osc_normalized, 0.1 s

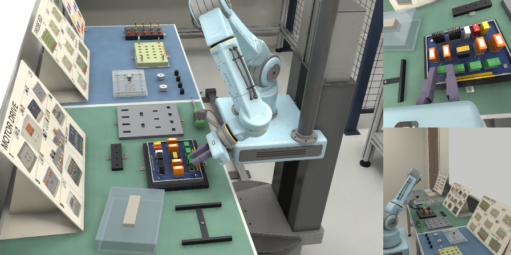R 350 390 62, 82 -1 -58, -1 -100 0, 20. Base. Camera 562 1447 852, -16 -83 -54, -99 16 4

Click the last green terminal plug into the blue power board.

[0.000, 0.000, -0.011, 0.006, -0.004, 0.000, 1.00, 0.000, 0.000, 0.000]
